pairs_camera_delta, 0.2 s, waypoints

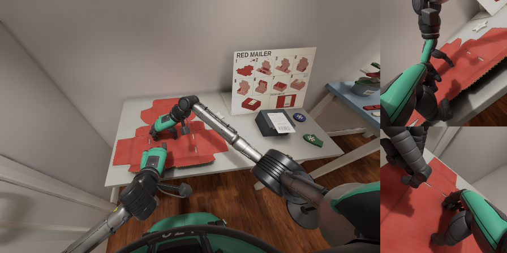R -111 52 621, -2 61 79, -100 4 -5, 68, tips 16 5 124, 21 88 125, 5 88 125, -12 89 122, -28 91 109. L -97 132 514, -1 37 93, -1 93 -37, 25, tips 15 -20 105, 16 -77 108, 6 -44 74, -10 -40 66, -21 -39 60. Base. Head -8 46. Camera 536, 1 -62 -78

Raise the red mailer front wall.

R: position x=+3 y=+16 z=+12 rotation rx=-1.1 ry=+0.5 rz=+0.0 grip=-15 thumb thumb_x=+4 thumb_y=+6 thumb_z=+1 index index_x=+0 index_y=+1 index_z=+0 middle middle_x=+0 middle_y=+2 middle_z=+1 ring ring_x=+0 ring_y=+0 ring_z=+0 little little_x=+0 little_y=+0 little_z=+0 | L: position x=+1 y=+30 z=+15 rotation rx=-4.8 ry=+0.0 rz=-0.1 grip=+3 thumb thumb_x=+1 thumb_y=+3 thumb_z=+1 index index_x=+0 index_y=-1 index_z=-1 middle middle_x=+0 middle_y=+0 middle_z=+0 ring ring_x=+0 ring_y=+1 ring_z=+0 little little_x=+0 little_y=-1 little_z=+0 | base forward=+0 left=+0 turn_left=+0.0
